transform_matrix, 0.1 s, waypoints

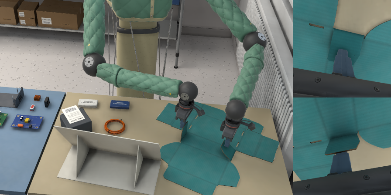R 777 159 916, -1 -1 -100, 85 -53 0, 0. L 894 349 903, 0 0 -100, 85 -53 0, 0. Base. Camera 2065 -176 2147, -77 9 -63, 9 100 4
right matrix: 0.532 0.847 -0.008 0.777 0.847 -0.532 -0.011 0.159 -0.013 -0.001 -1.000 0.916; gripper: 0.000
left matrix: 0.531 0.848 0.001 0.894 0.848 -0.531 0.004 0.349 0.004 -0.001 -1.000 0.903; gripper: 0.000
base: 0.000 0.000 0.000

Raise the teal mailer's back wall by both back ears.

right matrix: 0.531 0.847 -0.003 0.777 0.847 -0.531 -0.005 0.159 -0.006 0.000 -1.000 0.918; gripper: 0.005
left matrix: 0.521 0.854 0.000 0.906 0.854 -0.521 -0.001 0.368 -0.001 0.000 -1.000 0.918
base: 0.000 -0.001 0.000
